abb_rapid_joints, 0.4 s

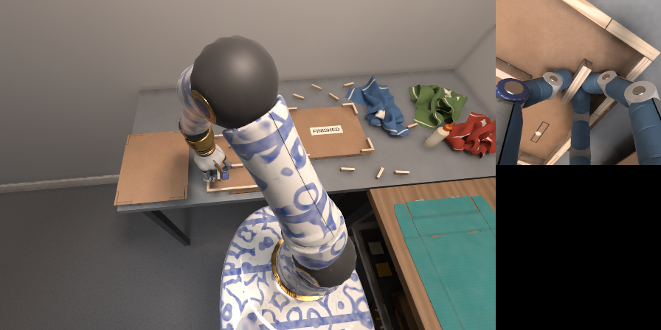R joints -44 31 -9 119 0 34 -54, 375 212 15, -1 -10 -99, -1 99 -10, 9, tips 0 -16 147, 9 8 145, -7 7 145. Torso joints 515. Base. Head -6 60. Camera 6 145 702, 49 -5 -87, -10 -100 0
MoveAbsJ [-44.4,30.8,-8.9,119.2,0.5,34.3,-54.2], vmax, fine, tool0;
g_MoveTo 9.0;
Set_thumb [0.0,-15.8,147.2];
Set_index [8.9,7.6,144.6];
Set_middle [-6.9,7.4,144.8];
Set_torso [514.9];
Set_base [0.0,0.0,0.0];
Set_head [-5.7,60.3];

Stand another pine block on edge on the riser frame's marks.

g_MoveTo 29.1;
Set_thumb [0.0,-21.8,146.2];
Set_index [17.6,10.9,145.6];
Set_middle [-22.1,13.0,146.5];
Set_base [0.1,-0.1,0.0];
